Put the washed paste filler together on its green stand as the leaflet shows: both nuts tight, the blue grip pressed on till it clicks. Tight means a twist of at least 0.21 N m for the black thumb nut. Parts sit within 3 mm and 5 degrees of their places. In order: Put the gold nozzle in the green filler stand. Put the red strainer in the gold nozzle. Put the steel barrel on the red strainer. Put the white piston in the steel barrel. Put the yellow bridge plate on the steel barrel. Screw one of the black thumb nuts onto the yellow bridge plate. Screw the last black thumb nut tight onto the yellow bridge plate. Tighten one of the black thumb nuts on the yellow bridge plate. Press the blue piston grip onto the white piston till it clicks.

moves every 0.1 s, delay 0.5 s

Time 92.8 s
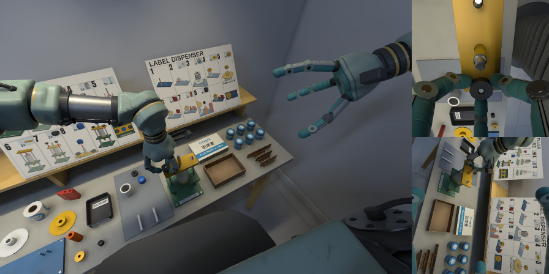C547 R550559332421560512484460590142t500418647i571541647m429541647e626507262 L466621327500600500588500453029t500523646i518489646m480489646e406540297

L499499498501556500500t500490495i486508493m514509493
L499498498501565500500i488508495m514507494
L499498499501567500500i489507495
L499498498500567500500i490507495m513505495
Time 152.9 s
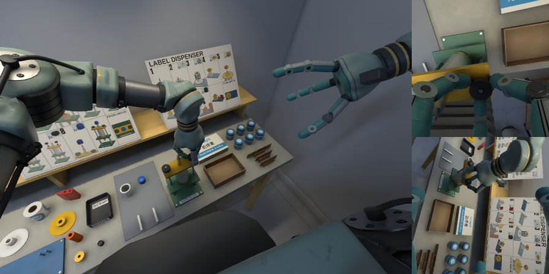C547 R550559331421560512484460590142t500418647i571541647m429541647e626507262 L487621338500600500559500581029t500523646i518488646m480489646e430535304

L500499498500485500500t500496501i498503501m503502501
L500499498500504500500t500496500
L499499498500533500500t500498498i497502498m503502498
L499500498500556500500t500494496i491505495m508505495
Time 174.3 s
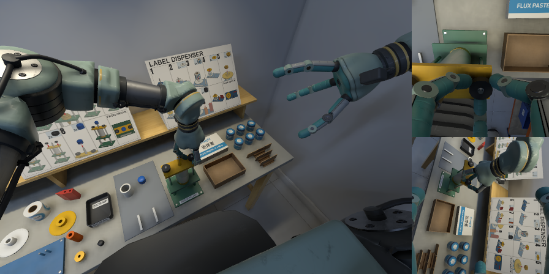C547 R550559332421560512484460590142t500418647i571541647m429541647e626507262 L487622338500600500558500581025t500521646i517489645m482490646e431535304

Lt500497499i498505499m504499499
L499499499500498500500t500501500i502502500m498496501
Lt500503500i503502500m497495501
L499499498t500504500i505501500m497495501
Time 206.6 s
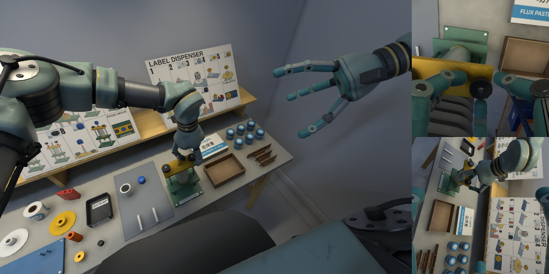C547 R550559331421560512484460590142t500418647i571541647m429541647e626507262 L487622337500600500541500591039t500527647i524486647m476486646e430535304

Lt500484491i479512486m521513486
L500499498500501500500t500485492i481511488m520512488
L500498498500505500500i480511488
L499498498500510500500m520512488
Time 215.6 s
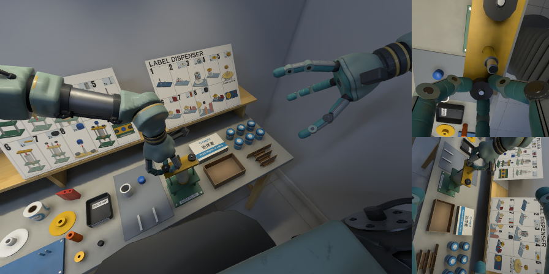C547 R550559331421560512484460590142t500418647i571541647m429541647e626507261 L466622327500600500592500461023t500520645i514489645m481493645e409532297

L499498498500506500500
L499497498500506500500
L499498498500506500500t499477487i479523481m532509480
L499499498500499500500
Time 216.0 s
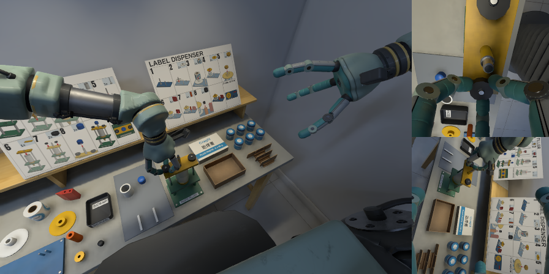C547 R550559331421560512484460590142t500418647i571541647m429541647e626507261 L466622327500600500590500456022t500520645i514489645m481493645e409532296

hold
hold
hold
hold
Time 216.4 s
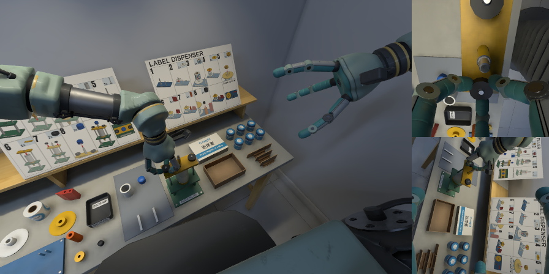C547 R550559331421560512484460590142t500418647i571541647m429541647e626507261 L466622327500600500587500450022t500520645i514489645m481492645e409531297

L499498499500504500500
L499498499500507500500
L499499499501509500500
L499499499501510500500
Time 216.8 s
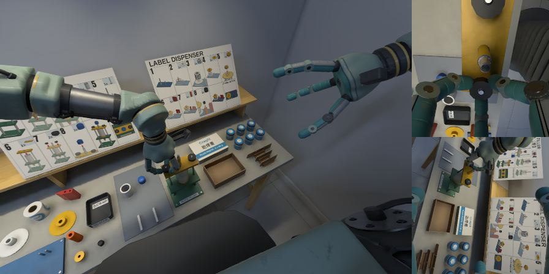C547 R550559332421560512484460590142t500418647i571541647m429541647e626507262 L466622327500600500588500453022t500520645i516491645m482491645e410532297

L499498499501510500500
L499498499500511500500
L499499499500511500500
L499499499500510500500
L499498499500508500500t499477487i479523481m531509480
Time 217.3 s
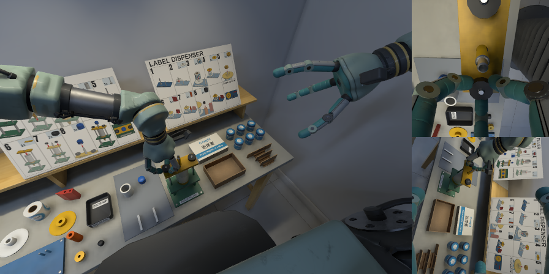C547 R550559332421560512484460590142t500418647i571541647m429541647e626507262 L466622327500600500585500448022t500520645i515491645m482491645e410532297

L499498499500506500500
L499498499500505500500
L499499499500505500500
hold
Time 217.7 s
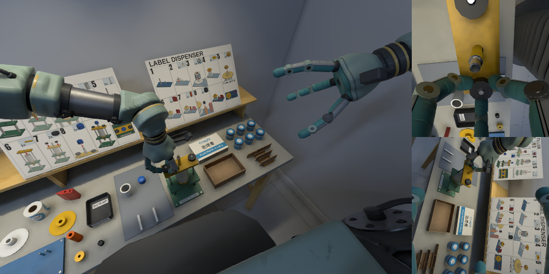C547 R550559332421560512484460590142t500418647i571541647m429541647e626507262 L466622327500600500579500438022t500520645i515491645m482491645e410531297

L499499498500499500500
hold
hold
hold
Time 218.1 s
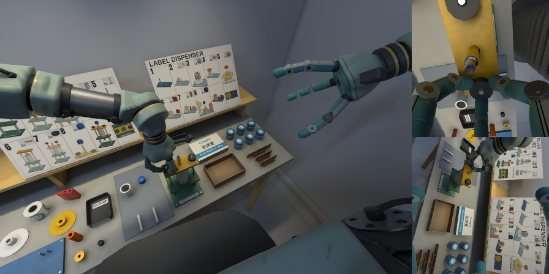C547 R550559332421560512484460590142t500418647i571541647m429541647e626507262 L466622327500600500574500433022t500520645i516491645m482492645e410531297

hold
L499498498t499480490i483521485m527506485
L499497498t499486493i485512490m520504490
Lt500495498i495506497m507502497
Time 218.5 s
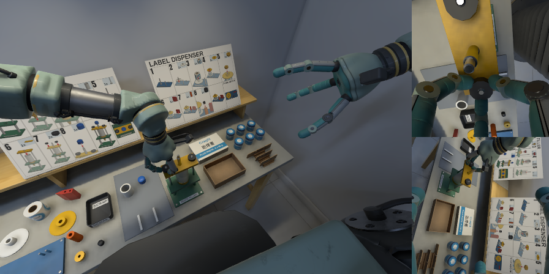C547 R550559332421560512484460590142t500418647i571541647m429541647e626507262 L466622327500600500574500433022t500520645i516491645m483491645e410531297

Lt500501500i499500500m499500500
Lt500502500i501500500m498499500
Lt500503500i502499500m498498500
Lt500503500i503499500m498498500
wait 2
Lt500501500i503499500m499499500
Lt500502500i503498500m498498501
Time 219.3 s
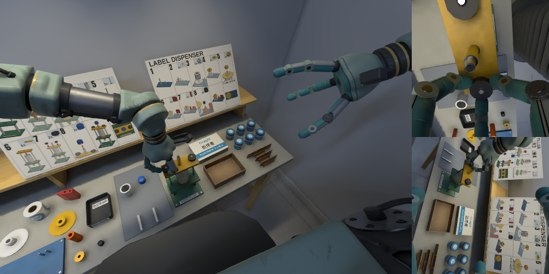C547 R550559332421560512484460590142t500418647i571541647m429541647e626507262 L466622326500600500574500433027t500522646i517489646m481491645e410531297

Li503498500
Li502498501m498498501
Lt500501501i502499501
hold
hold
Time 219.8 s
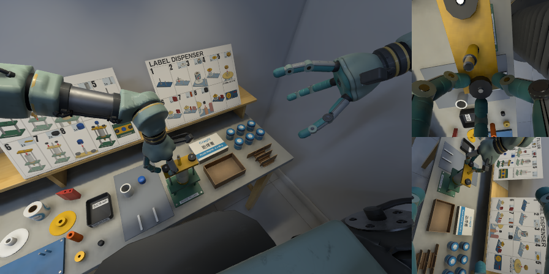C547 R550559332421560512484460590142t500418647i571541647m429541647e626507262 L466622326500600500574500433033t500525646i520488646m479489645e410531297

L499486499503500500500
L498475499506500500500t500503499i503498500m497498500
L494467500512500500500
L488469500518501500500t500503500
L478479503522501500500
L471491506524501500500
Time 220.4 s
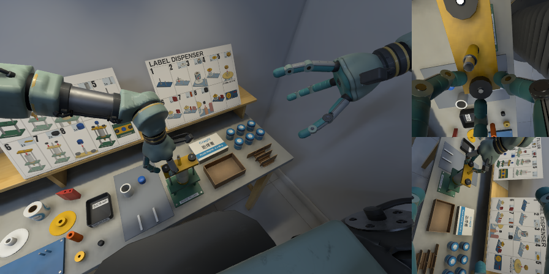C547 R550559332421560512484460590142t500418647i571541647m429541647e626507262 L466622326500600500574500433039t500528647i524486647m477487646e410531297

L465503508523501500500
L464511510523501501500
L462518511524501501500
L460524512523502501500
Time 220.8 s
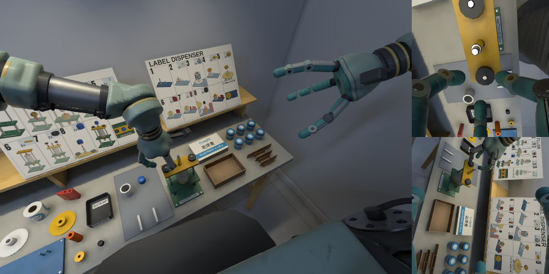C547 R550559331421560512484460590142t500418647i571541647m429541647e626507261 L464613327500599512574508433045t500530646i526485647m474485646e406523292

L457531514520502501500e459548483
L455537515514502501500e458557479
L457543516502501501500e467554482
L463546515490502501500e486539493
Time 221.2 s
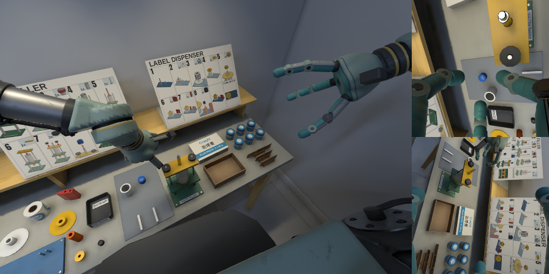C547 R550559332421560512484460590142t500418647i571541647m429541647e626507262 L453612331500592539573526437046t500531647i527484647m474485646e396522286

L474546513481502501500
L483544510478502501500
L491541507477501501500e521516522
L494537505477501501500e522520522
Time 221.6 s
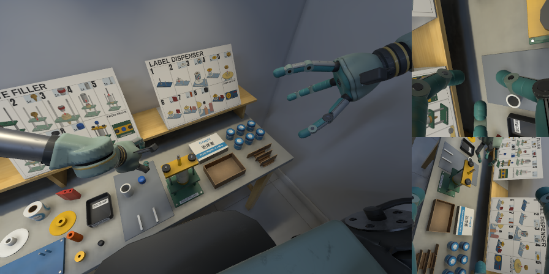C547 R550559332421560512484460590142t500418647i571541647m429541647e626507262 L439622337500581559571541443046t500531647i527484647m474485646e383536280

L497536502476501500500e524524522
L497534501477501500500
L499531501478501499500
L500526500481501500500
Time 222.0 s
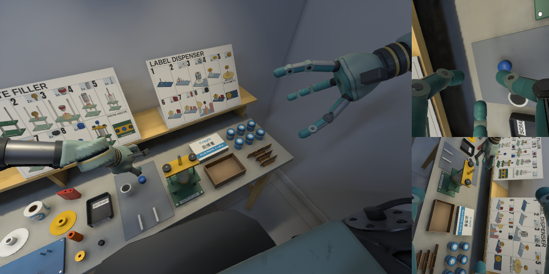C547 R550559332421560512484460590142t500418647i571541647m429541647e627507262 L429639342500590545569532435046t500531647i527484647m474485646e382546281

L501516500488501499500
L501507499494500500500
hold
hold
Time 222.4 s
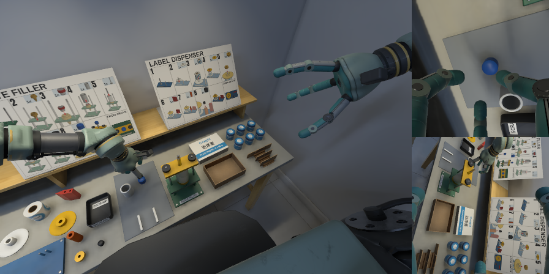C547 R550559332421560512484460590142t500418647i571541647m429541647e626507262 L427652343500598518568513428046t500531647i527484647m474485646e389554288

hold
L500507498
L500516498
L500523497
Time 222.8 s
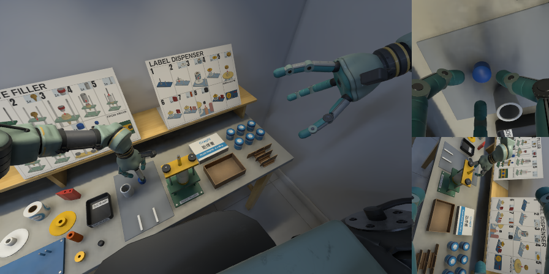C547 R550559332421560512484460590142t500418647i571541647m429541647e626507261 L427660342500600500568500427046t500531647i527484647m474485646e397560292

L500524498t500495500i497502500m503502500
L500520498t500497499i497502499
L500515498t500492497i490506496m509505497
L499508498t500498500i498501500m501501500
